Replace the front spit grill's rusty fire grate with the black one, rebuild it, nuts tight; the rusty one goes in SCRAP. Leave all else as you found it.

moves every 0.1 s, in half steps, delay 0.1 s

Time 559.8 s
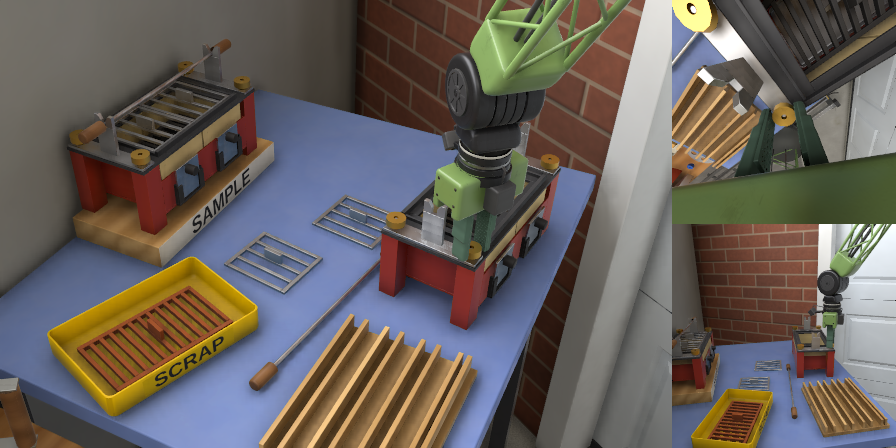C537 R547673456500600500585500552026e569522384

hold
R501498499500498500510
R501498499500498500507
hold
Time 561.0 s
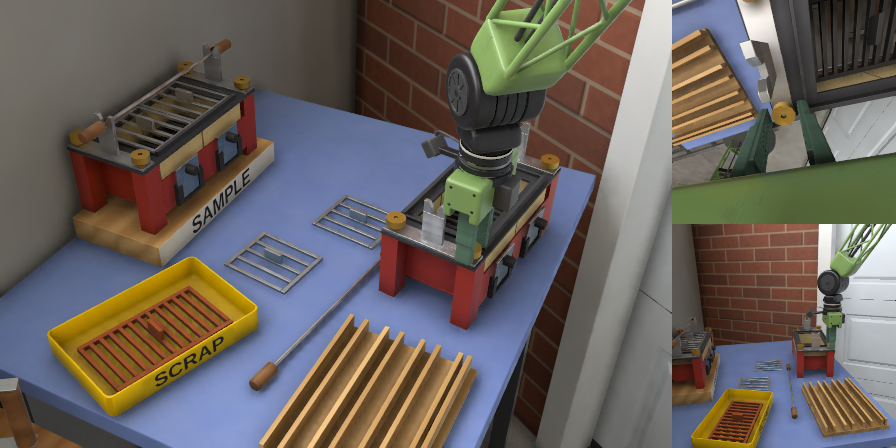C537 R547672456500600500548500587033e569522384

R500500500500420500500
R500500500500420500500
R500500500500418500500
R500500500500418500500
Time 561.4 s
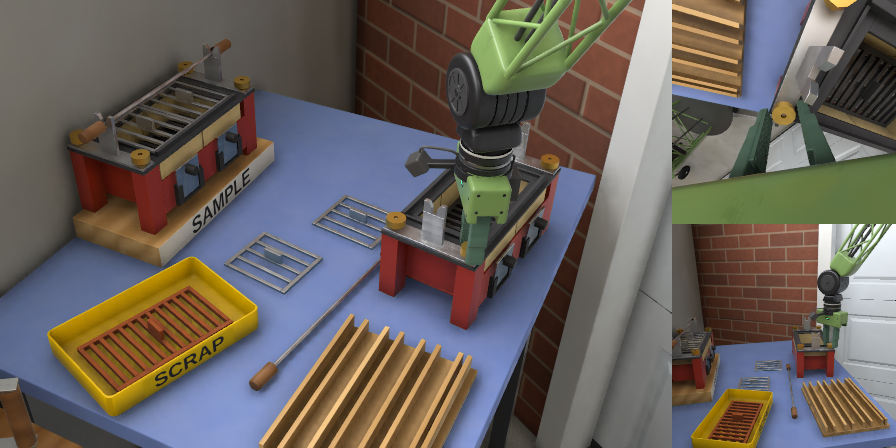C537 R547672456500600500497500600033e569522384

R500500500500420500500
R500500500500420500500
R500500500500420500500
R500500500500420500500
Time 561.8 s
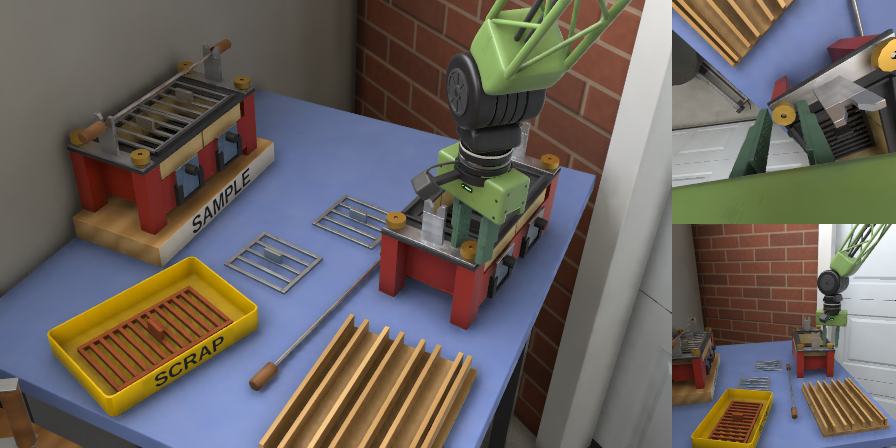C537 R547672456500600500433500574033e569522384

R500500500500420500500
R500500500500420500500
R500500500500420500500
R500500500500420500500
